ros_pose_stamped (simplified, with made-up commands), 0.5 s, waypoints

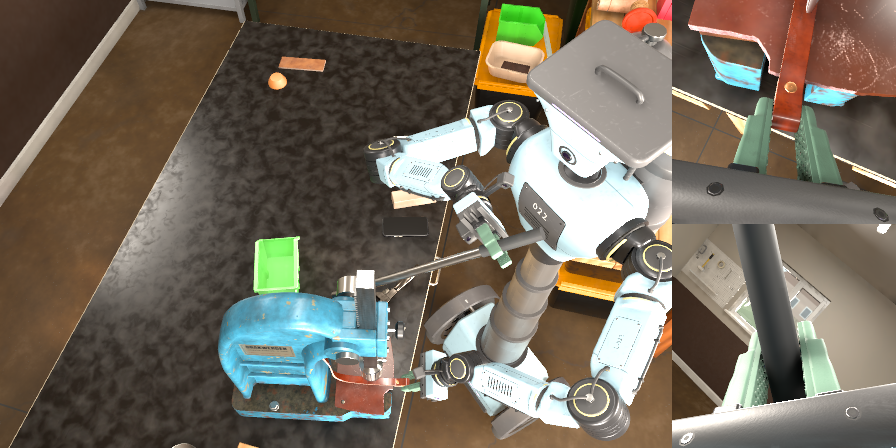R 364 123 640, 31 91 29, 44 -40 80, 23. L 525 102 83, 53 -36 -77, -55 -84 1, 19. Camera 797 441 1537, -20 -50 -84, -87 48 -8
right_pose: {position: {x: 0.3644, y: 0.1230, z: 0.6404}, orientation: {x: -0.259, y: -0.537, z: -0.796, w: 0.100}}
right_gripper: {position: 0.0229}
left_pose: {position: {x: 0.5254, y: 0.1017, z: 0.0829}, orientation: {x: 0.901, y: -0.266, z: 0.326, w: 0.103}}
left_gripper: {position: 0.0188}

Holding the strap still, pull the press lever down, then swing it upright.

right_pose: {position: {x: 0.3204, y: 0.1531, z: 0.5357}, orientation: {x: -0.155, y: -0.620, z: -0.769, w: 0.002}}
right_gripper: {position: 0.0001}
left_pose: {position: {x: 0.5253, y: 0.1015, z: 0.0817}, orientation: {x: 0.901, y: -0.267, z: 0.326, w: 0.104}}
left_gripper: {position: 0.0000}
